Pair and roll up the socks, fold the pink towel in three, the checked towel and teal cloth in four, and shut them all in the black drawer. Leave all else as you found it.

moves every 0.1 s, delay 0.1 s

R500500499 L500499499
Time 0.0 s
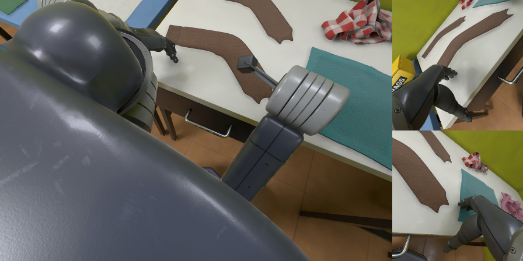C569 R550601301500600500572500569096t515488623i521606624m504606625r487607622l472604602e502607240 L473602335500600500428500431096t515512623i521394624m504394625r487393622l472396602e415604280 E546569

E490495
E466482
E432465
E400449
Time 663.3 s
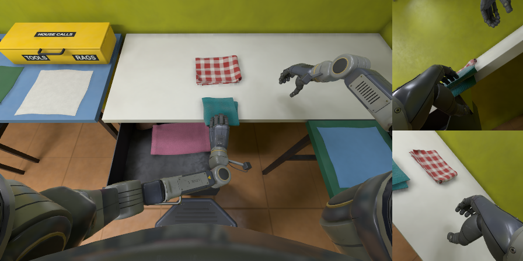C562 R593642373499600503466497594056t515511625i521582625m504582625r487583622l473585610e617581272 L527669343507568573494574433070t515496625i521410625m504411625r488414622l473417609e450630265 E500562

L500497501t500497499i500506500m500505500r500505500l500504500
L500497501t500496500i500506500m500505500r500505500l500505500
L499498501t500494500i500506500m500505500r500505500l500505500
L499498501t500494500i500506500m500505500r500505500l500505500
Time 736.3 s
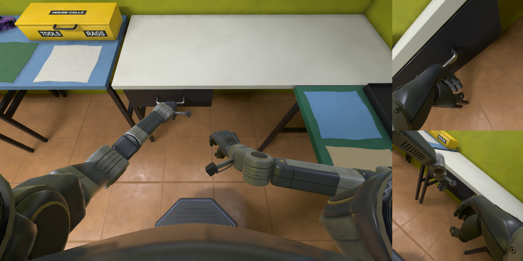C562 R517654312483598510475486596026t515526624i521567625m504567625r488568621l473570609e609601266 L470702378499600502495502400007t515465624i521442625m504442626r487441621l472439610e438621286 E500562

hold
Lm500494501
L499497506
L499497507
Lm499493501
L499497508
hold
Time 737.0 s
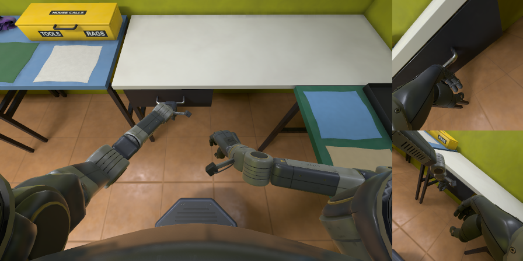C562 R517654312483598510475486596026t515526624i521567625m504567625r488568621l473570609e609601266 L470703378499600502495502400007t515465624i521442625m504443625r487441621l472439610e438621286 E500562

hold
R500500501t500495500i500505500m500505500r500505500l500505500 L499497503t500504500i500496500m500487501r500496500l500496500
R501500501t500487500i500514500m500513500r500512500l500513500 L499497497t500513500i500488500m500481500r500490500l500489500
R503500500t500479500i500521500m500518500r500520500l500517500 L499497488t500520500i500480500m500470498r500484500l500485500
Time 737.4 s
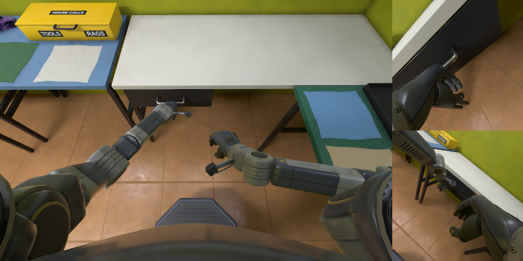C562 R517654312483598510475486596032t515523624i521570625m504570625r488571622l472573609e610601265 L470703377500600502495502400013t515467625i521439625m504438625r487439621l472437610e437621284 E500562

R504499498t500475500i500524500m500521500r500520501l500519498 L499496480t500525500i500476500m500467497r500479501l498477500
R505499497t501477500i500522500m500526500r500526500l500519494 L499496475499501499500t500526500i500474500m501465495r500475501l499476497
R505499498t500482499m500520500 L499497474t501523500i500476500m501475498r500476501l500478493
R506500499t500491498i500508498l500508496 L497496476500502499500t500520498i500484499m500491502r500477499l502485493
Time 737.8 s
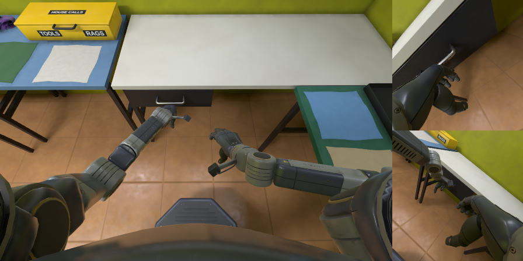C562 R519654311483598510475486596084t515497625i521598626m504595626r488596623l472596607e611599263 L470702369500600501495501400070t515493625i521413626m504402622r487416623l471411609e435625276 E500562

R506500499 L495495478i500491499m499500504
R507500499l499505497 L492493478501502499500i500497499m499504503r500493499l500493496
R507500499 L490490478501502499500
R507500499 L489488478501502499500
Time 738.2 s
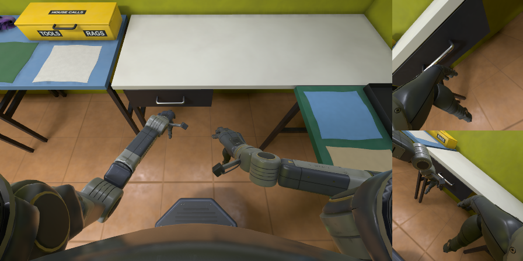C562 R522654311483598510475486596096t515488623i521601626m504606626r488606622l472603603e614596262 L467699359502600502492502400096t515512623i521395624m504393625r487393622l473397603e435630259 E500562

R507499499 L488487479501502499500
R508499500 L488486480501502498500l499498499
R508500500 L487485480501502498500
R507500499 L487485481501502499500
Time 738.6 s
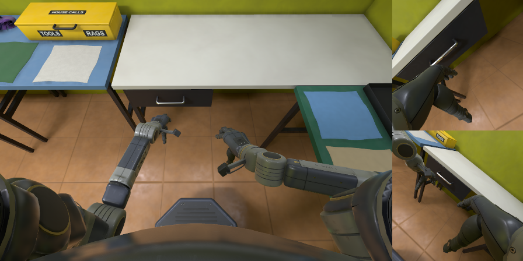C562 R525654311483598510475486596096t515488623i521601626m504606626r488606622l473601604e616593260 L462693350505600504489504401096t515513623i521394624m504394625r487393622l472397603e442632245 E500562

R507500499 L488486481501502499500
R506499499 L489486482501502499500
R506499499 L490486482
R506500499 L490486482501501499500e523496486
